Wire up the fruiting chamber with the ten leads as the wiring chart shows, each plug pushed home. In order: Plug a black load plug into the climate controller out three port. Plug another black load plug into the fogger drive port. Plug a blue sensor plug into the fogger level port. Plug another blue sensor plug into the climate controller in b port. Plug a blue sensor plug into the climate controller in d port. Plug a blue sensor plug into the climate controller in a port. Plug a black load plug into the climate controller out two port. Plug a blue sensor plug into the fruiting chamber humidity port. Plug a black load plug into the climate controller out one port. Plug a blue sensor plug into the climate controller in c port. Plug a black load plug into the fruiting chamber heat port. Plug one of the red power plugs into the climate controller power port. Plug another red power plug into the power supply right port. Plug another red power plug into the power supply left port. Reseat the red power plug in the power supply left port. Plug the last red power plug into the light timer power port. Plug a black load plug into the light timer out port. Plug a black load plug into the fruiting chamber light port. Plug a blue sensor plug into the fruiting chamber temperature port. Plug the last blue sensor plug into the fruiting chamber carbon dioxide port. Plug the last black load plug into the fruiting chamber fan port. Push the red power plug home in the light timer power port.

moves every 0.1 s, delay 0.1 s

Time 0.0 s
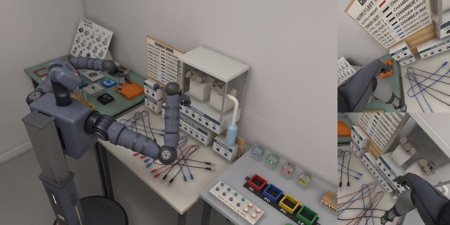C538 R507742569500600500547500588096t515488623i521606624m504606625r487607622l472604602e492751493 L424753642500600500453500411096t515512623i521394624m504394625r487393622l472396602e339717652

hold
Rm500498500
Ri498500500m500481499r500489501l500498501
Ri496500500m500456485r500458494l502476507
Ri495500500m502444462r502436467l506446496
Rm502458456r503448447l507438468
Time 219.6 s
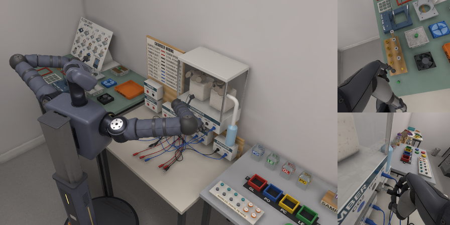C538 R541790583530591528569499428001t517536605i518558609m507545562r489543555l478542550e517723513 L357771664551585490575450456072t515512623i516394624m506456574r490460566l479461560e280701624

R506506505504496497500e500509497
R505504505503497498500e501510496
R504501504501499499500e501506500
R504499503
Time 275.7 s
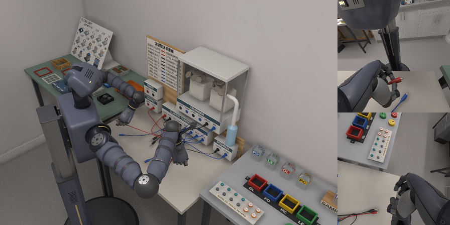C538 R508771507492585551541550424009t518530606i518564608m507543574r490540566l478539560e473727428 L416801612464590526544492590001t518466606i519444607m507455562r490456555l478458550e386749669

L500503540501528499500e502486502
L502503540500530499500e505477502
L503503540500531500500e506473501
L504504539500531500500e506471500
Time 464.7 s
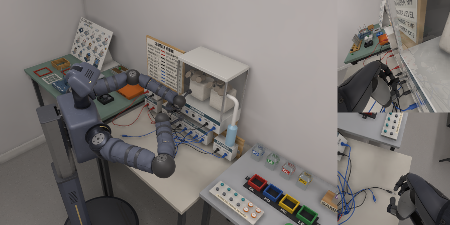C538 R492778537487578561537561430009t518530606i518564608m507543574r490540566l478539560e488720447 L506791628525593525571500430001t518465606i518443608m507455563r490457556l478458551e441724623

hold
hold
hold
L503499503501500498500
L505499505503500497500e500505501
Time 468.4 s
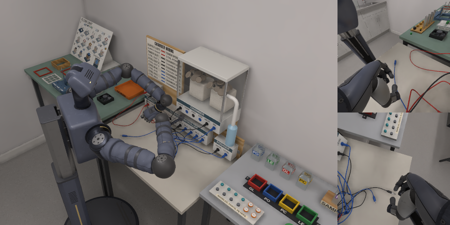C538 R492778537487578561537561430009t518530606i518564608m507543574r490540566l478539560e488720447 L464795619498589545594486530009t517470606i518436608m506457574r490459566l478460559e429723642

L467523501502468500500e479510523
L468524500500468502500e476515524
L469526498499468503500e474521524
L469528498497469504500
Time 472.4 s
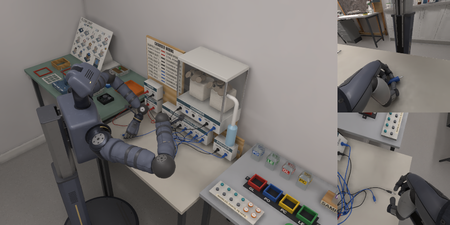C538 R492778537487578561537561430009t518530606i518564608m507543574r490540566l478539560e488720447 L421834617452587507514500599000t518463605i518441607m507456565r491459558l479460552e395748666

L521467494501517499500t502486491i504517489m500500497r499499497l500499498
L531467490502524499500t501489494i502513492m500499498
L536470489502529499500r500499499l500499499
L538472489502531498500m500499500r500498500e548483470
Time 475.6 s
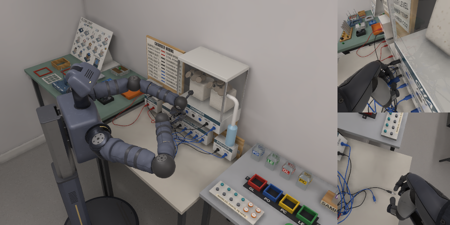C538 R492778537487578561537561430009t518530606i518564608m507543574r490540566l478539560e488720447 L516791617540590516567483428001t518465605i518442607m507455562r490456555l478458550e442733622

L504501504
L503499503
L503497502500499500500
L503497503501498499500
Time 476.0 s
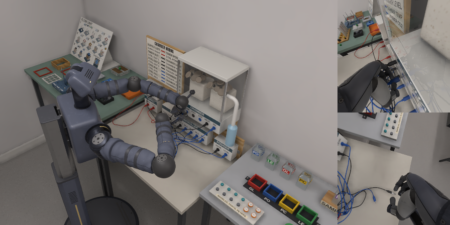C538 R492778537487578561537561430009t518530606i518564608m507543574r490540566l478539560e488720447 L518791619540591514566483427001t518465605i518442607m507455562r490456555l478458550e443734621

L503497503502498498500e501504499
hold
Lt502486493i503514492r500501500l500500501
Lt503483491i504516490
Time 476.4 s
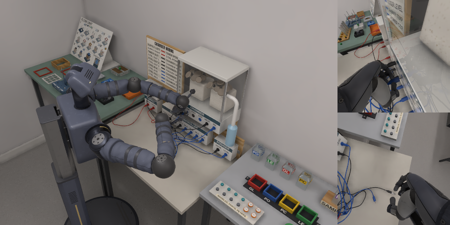C538 R492778537487578561537561430009t518530606i518564608m507543574r490540566l478539560e488720447 L519790620541590516567483428001t518465605i518442607m507455562r490456555l478458550e443735620

Lt503481489i504518488
L502500502500499499500t503477486i505522484
L503500504502499498500t504475483i506524481
L504499506503498497500
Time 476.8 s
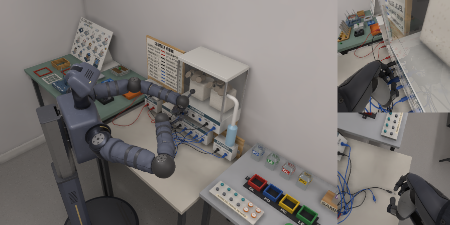C538 R492778537487578561537561430009t518530606i518564608m507543574r490540566l478539560e488720447 L519790620541590517567482428001t518464605i518442607m507455562r490457556l478458551e443735620

L505499507503498497500
L505499509502498498500
L506499510
L507500511
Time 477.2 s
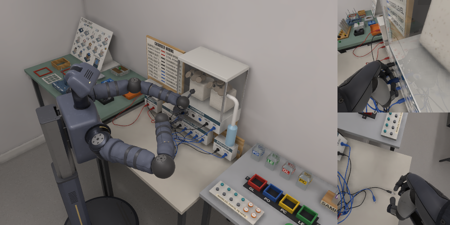C538 R492778537487578561537561430009t518530606i518564608m507543574r490540566l478539560e488720447 L520790621544587521568483429000t516463605i518441607m507455562r490457556l478458551e443735619

hold
L504499508
hold
hold
L501500504t503487492i503514492
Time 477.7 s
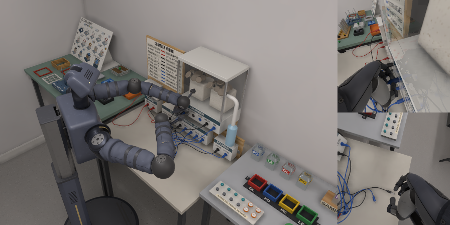C538 R492778537487578561537561430009t518530606i518564608m507543574r490540566l478539560e488720447 L521790622544587521569483429000t516463605i518441607m507455562r490457556l478458551e444735618

R501502502500499500500 L499500500t500501500i500501500
R501506505498494498500 L499500499t500501500i500499500
R500510507497488496500 L499499499t500503500i500497500
R500515510496481494500 L497493497t500503500i500497500
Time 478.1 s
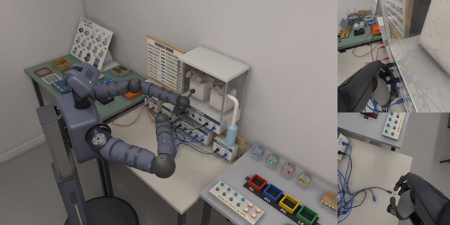C538 R492779538485579560541560431009t518530606i518564608m507543574r490540566l478539560e489720448 L521790622544587522569483430002t516465606i518440608m507455562r490457556l478458551e443735619

R501519512496476492500 L493486495499500500500t500503500i500497500
R500522514497473491500 L482480495498501500500t500502500m500501502r500501502l500501501
R500524515498471489500 L470478496497502500500t501502501m500501506l500500503e486480531
R500524516499469488500 L456483500495503500500m500500507r500501505l500501504e476469541
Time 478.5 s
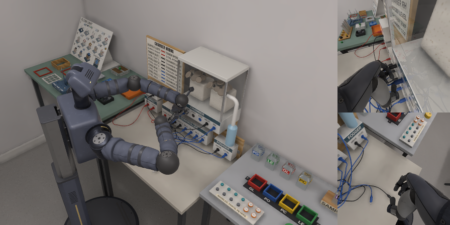C538 R493787542475584549568551447009t518530606i518564608m507543574r490540566l478539560e493722454 L517785620544587520568482429007t516468606i518437608m507455562r490457556l478458551e442732623

R500524516500469488500 L445489504493504500500m500499507r500503505l502503504e467468547
R500524515502470489500 L440492508492504501500t501501500m500500506r500501506l501502505e460471547
R500524515504470489500e502510503 L440492511492505501500r500501505l500500503e455478545
R501524515505469489500 L441493517492506501500t501500500m499501503l500499503
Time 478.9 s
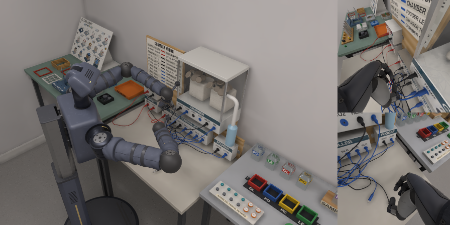C538 R492797548471588537590538480009t518530606i518564608m507543574r490540566l478539560e495726458 L499780620546588512565476428009t517470606i518437608m507455570r490460561l478461556e428719642

R501524515506469490500 L442494522491506501500r500500502l501500502
R501524515508470492500 L445494527491506501500m500500501
R501523515509470492500 L447494531492507501500
R501523514509469493500 L447494532492507502500
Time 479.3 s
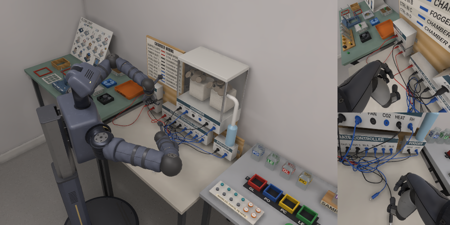C538 R493809555468590529592523532009t518530606i518564608m507543574r490540566l478539560e496732458 L471776629546589495557466425009t518470606i518437608m506457574r490460565l479461559e404716661

R501523514510469495500 L448494532492507502500
R501522514510472497500e505505511 L449494532492507501500
R501520513510475498500e508500520 L449495532492507501500
R501515511508479498500 L452495530493507501500
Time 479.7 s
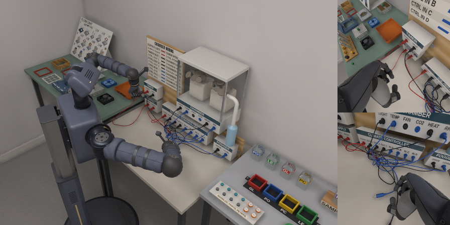C538 R492819561462589525569509572009t518530606i518564608m507543574r490540566l478539560e497735462 L448773642544588480549458424009t518470606i518436608m506456574r490460566l479461560e371721671

R502510508506485498500 L458495526494506501500
R502505504504492499500 L467497520495505501500
R502502501 L477497514497504501500
L489498507498502501500
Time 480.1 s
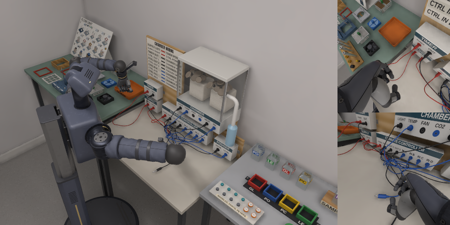C538 R492824565458588524550500586009t518530606i518564608m507543574r490540566l478539560e501729473 L430771653541585467543450424009t518470606i518436608m507456574r490460566l479461560e345728669

L497499502
hold
hold
R493504504t500499500i500501499
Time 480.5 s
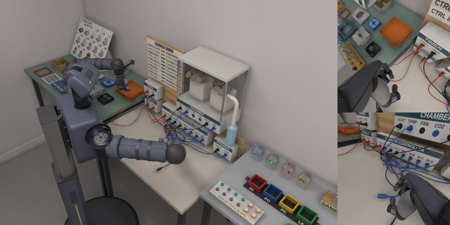C538 R493825565458588524550500586009t518530606i518564608m507543574r490540566l478539560e501729473 L427771655539585465542449424009t518470606i518436608m507456574r490460566l479461560e341729668

R487510508e498532489 Le500499500
R485515508i500501500e496540488
R486517508
R490518506
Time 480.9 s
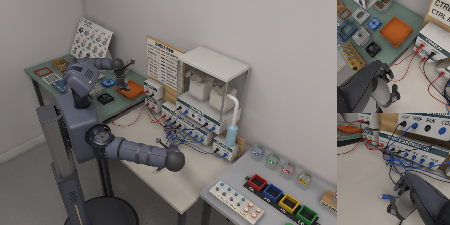C538 R488828567458588524550500586011t518529606i518565607m507543574r490540566l478539560e500740470 L427771655539585465542449424009t518470606i518436608m506456574r490460566l479461560e341729668

R495516504
R498512502
R499509500
hold
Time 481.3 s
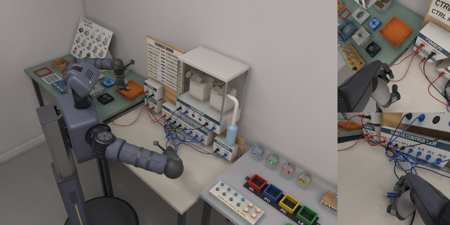C538 R485835569458588524550501586011t518529606i518565608m507543574r490540566l478539560e499750470 L427771655539585465542449424009t518470606i518436608m507456574r490460566l479461560e341729668

R500502499
hold
R500500500t500505500i501495500
hold
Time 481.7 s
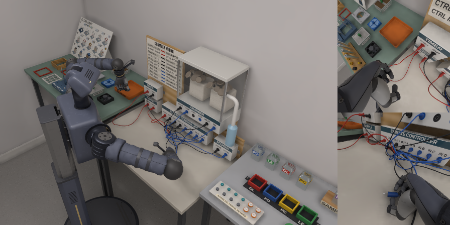C538 R485836569458588524550500586011t518529606i518565608m507543574r490540566l478539560e498751470 L427771655539585465542450424009t518470606i518436608m506456574r490460566l479461560e341729668

Ri501495500
Ri500495500
Rt500496500i500497500
Rt500506496i501491495m500500499r500500499l501501499
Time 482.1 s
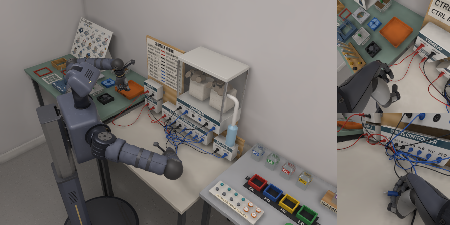C538 R485836569458588524550500586004t518533606i518560608m507543574r490540566l478539560e498751470 L427771655539585465542450424009t518470606i518436608m507456574r490460566l479461560e341729668

Rt502518490i504483488m500500497r500500497l501501497
Rt503526485i505478483
Rt503521488i504482488m500500497r500500497l501500497
Rt502516491i503485492m500500497r500500497l501500498
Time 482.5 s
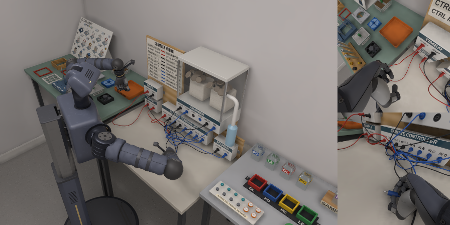C538 R485837569458588524550500586001t518534605i519556606m507543571r490540564l479540557e498751470 L427771655539585465542450424009t518470606i518436608m507456574r490460566l479461560e341729668

Rt501512494i502489495m500500497l500500498
Ri502488495m500500497r500500497l500500498
Rt501513493i502488494m500500497l500500498
Ri502487493m500500497r500501497l500501498
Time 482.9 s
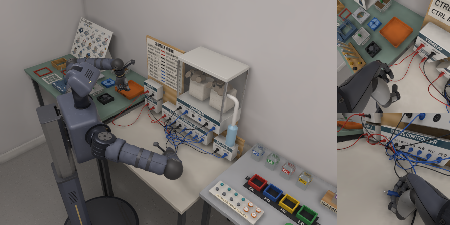C538 R485837569458588524550500586001t518534606i519557607m507543568r490540561l479540555e498751470 L427771655539585465542450424009t518470606i518436608m507456574r490460566l479461560e341729668

hold
R501501499m500501497r500501498l500501498
hold
hold
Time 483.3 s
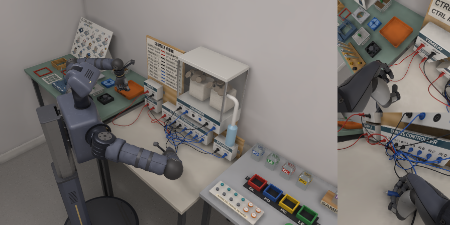C538 R485836569458588524550500586001t517534606i519557607m507544564r490541558l478541552e498751470 L427771655539585465542450424009t518470606i518436608m507456574r490460566l479461560e341729668

Rm500501499r500501499l500501499
Rt502515492i503486492
R500499500t502519489i504482489r500501499
R500492500500501500500t502522487i504480487r500502499
R500482501500503500500t502518490i504483490
